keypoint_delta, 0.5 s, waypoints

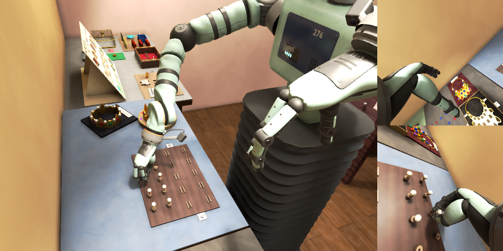R -97 610 533, 0 100 0, -54 0 -84, 3, tips 13 30 104, 20 44 105, 5 47 104. L 128 189 218, 0 100 0, 94 0 35, 81, tips 13 10 103, 18 -89 104, 3 -90 105. Base. Camera 651, 3 61 79, 100 -6 0

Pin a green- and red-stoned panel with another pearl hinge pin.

R505446567498501504501500492t500500500i499502500m500500500 L500500500 B500500500
